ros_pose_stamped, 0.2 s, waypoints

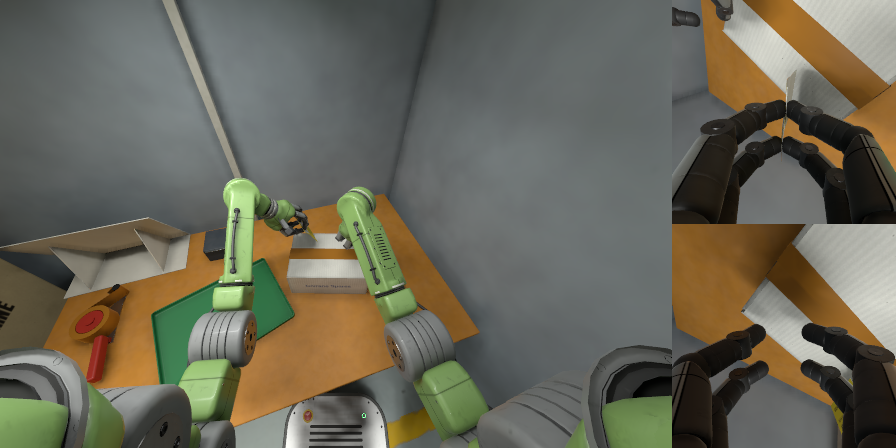R 600 -58 211, 39 -3 -92, -63 72 -29, 30, tips 19 -23 147, 18 23 147, -18 23 147, -18 -23 146. L 614 120 252, 37 -42 -83, -44 71 -55, 0, tips 18 7 146, 18 -4 146, -18 -7 146, -18 4 146. Base. Head 0 48. Camera 112 1 815, 67 0 -74, 0 -100 0
right_pose: {position: {x: 0.5998, y: -0.0581, z: 0.2113}, orientation: {x: -0.364, y: 0.910, z: -0.089, w: 0.176}}
right_gripper: {position: 0.0297}
right_thumb: {thumb_x: 0.0185, thumb_y: -0.0226, thumb_z: 0.1468}
right_index: {index_x: 0.0184, index_y: 0.0231, index_z: 0.1468}
right_middle: {middle_x: -0.0184, middle_y: 0.0230, middle_z: 0.1466}
right_ring: {ring_x: -0.0184, ring_y: -0.0227, ring_z: 0.1465}
left_pose: {position: {x: 0.6142, y: 0.1204, z: 0.2520}, orientation: {x: -0.273, y: 0.917, z: -0.263, w: 0.122}}
left_gripper: {position: 0.0000}
left_thumb: {thumb_x: 0.0185, thumb_y: 0.0072, thumb_z: 0.1457}
left_index: {index_x: 0.0184, index_y: -0.0045, index_z: 0.1461}
left_middle: {middle_x: -0.0184, middle_y: -0.0072, middle_z: 0.1460}
left_ring: {ring_x: -0.0184, ring_y: 0.0045, ring_z: 0.1460}
base: {forward: 0.0000, left: 0.0000, turn_left: 0.000}
head: {pan: -0.002, tilt: 0.837}

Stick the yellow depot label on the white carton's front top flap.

right_pose: {position: {x: 0.6204, y: -0.0694, z: 0.2004}, orientation: {x: -0.499, y: 0.858, z: -0.069, w: 0.099}}
right_gripper: {position: 0.0299}
right_thumb: {thumb_x: 0.0185, thumb_y: -0.0225, thumb_z: 0.1469}
right_index: {index_x: 0.0184, index_y: 0.0234, index_z: 0.1468}
right_middle: {middle_x: -0.0184, middle_y: 0.0227, middle_z: 0.1467}
right_ring: {ring_x: -0.0184, ring_y: -0.0230, ring_z: 0.1466}
left_pose: {position: {x: 0.6258, y: 0.0617, z: 0.2416}, orientation: {x: -0.190, y: 0.933, z: -0.294, w: 0.080}}
left_thumb: {thumb_x: 0.0185, thumb_y: -0.0009, thumb_z: 0.1417}
left_index: {index_x: 0.0184, index_y: 0.0080, index_z: 0.1395}
left_middle: {middle_x: -0.0184, middle_y: 0.0053, middle_z: 0.1400}
left_ring: {ring_x: -0.0184, ring_y: -0.0079, ring_z: 0.1398}
base: {forward: 0.0001, left: 0.0001, turn_left: 0.000}
